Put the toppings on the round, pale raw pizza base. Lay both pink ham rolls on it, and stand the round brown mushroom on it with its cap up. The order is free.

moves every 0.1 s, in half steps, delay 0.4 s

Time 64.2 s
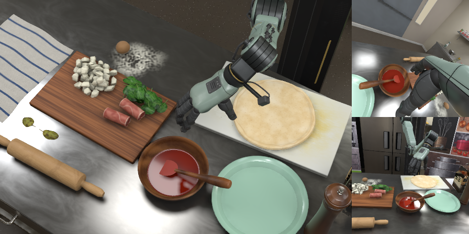C558 R517811439500600500403500478115t519487648i527625649m505626650r484626645e563798522

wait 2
Ri501500500m501500500r500488501
Ri502500500m502500500r500451492
Ri503500500m502500500r502430465
Rm502500500r503442438
Rr503474446
hold
Rr500500492
Ri500499500
R487504507500504500500t500504501i500494501m500496500
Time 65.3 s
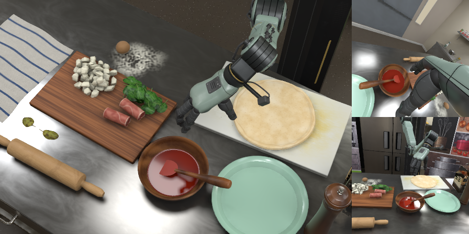C558 R517811439500600500403500478115t519487647i530625649m507626650r486553609e563798522

R469512517500510500500t500507501i500493501m500493500
R446522528500516500500t500508501i500494500m500490500
R425530538500520500500t500506500i500496500m500495500
R412536545500524500500t500505500i500496500m500495500
R409536545500526500500t500504501i500498500m500498500r500500499
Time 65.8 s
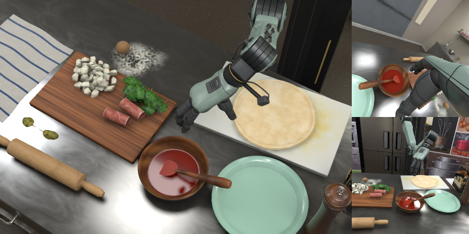C558 R516811439500600500402500479115t520488648i530622650m508625650r486548580e563798522

R409536545500526500500t500513502i500493501m500492500r500500497
R411534547499526501500t500501500i501500500m500499500r500500499
R411534547500526503500t500507500i500497500m500497500r500500499
R409536545501526501500t500494498i500502499m500502500r500500502
R409536545500526500500
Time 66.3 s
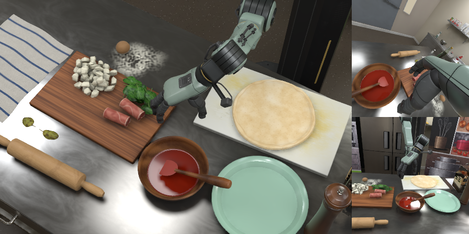C558 R496820450501600500400501498097t520498649i530614650m508615650r486548580e554800526

R411536547499526501500t500494499m500502500r500500501
R411534547500526503500t500498500
R411534547500526503500
R421530540499524501500
R435524531500520500500
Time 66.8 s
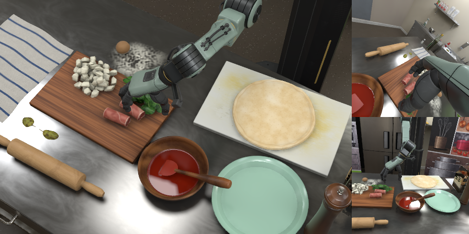C558 R473829461501600500402501521090t520503649i530612650m508612650r487548579e543798530

R460514520501512501500
R486506508
R499500501
hold
hold
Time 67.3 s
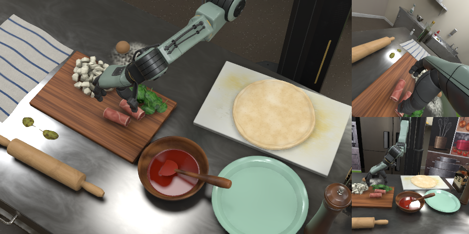C558 R450838473501600500410501544095t520499649i531613650m508613650r486548580e531791530

R500514500
R499534499500498500500
R500552497
R500560497
R500558500499498501500
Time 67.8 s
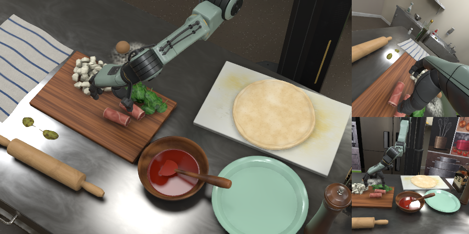C558 R446839475500600500412500547095t520499649i531613650m508613650r486548580e530790531

R500552500
R500544500
R500538500
R501528501
hold
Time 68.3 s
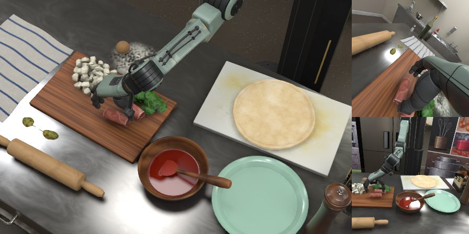C558 R446853474500600500411500545095t520499649i531613650m508613650r486548580e530790531

hold
R500500500
hold
Rt500501500i500498500
Rt500505500i500495500m500496500
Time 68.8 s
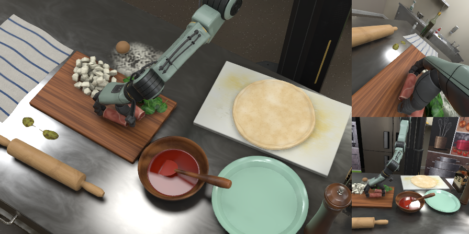C558 R446862474500600500411500545095t520499649i531613650m508613650r487548580e529789530

R499502501t500508500i500492500m500493500
Rt500510500m500490500
Rt500505500i500494500m500495500
Rt500505500i500494500m500495500
Rt500505500m500495500
Rt500503500i500498500m500498500
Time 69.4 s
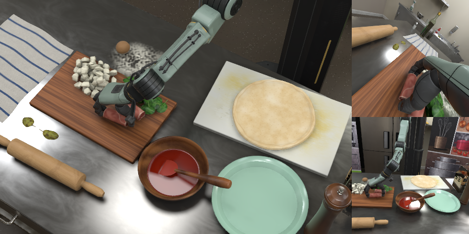C558 R446862474500600500411500545086t520504649i530608650m508609650r486548580e529789530

Rt500508500i500496500m500497499r500501497
R500490500t500512500i500494500m500495499r500500496
R501476499m500494499
R501460499t500510500i499494500m500494500r500500497
R501446499t500507500r500500497
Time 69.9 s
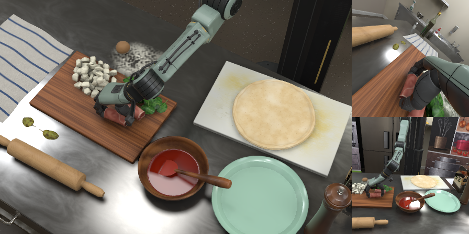C558 R446862474500600500411500545073t520509649i531601650m508602650r486548580e529789530

R507440499t500505500i500497500r500500497
R517444497t500504500m500497500r500501497
R517464497t500503500
R508486500t500502500i500499500r500501500
R501498501m500498500r500500502
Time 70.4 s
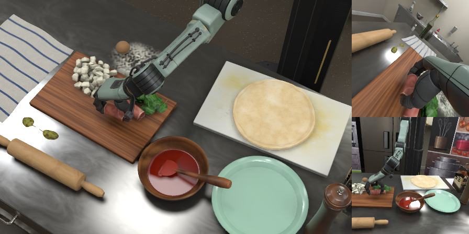C558 R446856474500600500411500545064t520515649i531597650m508600650r486549575e530791531

Rt500502500r500500503
Rr500499503
Rr500499503
R507496499i500499500
R531490497t500502499r500500502
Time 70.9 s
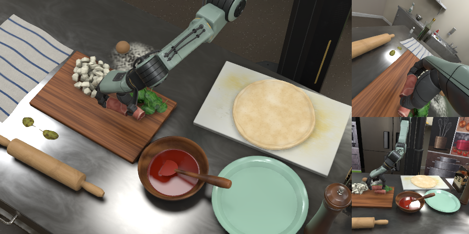C558 R449846474500600500411500545066t520513649i531597650m508599650r486550572e532792531

R558484496500498500500
R583480493500494500500
R599480491501488499500t500503500r500500501
R605486491501482499500
R605494491501478499500
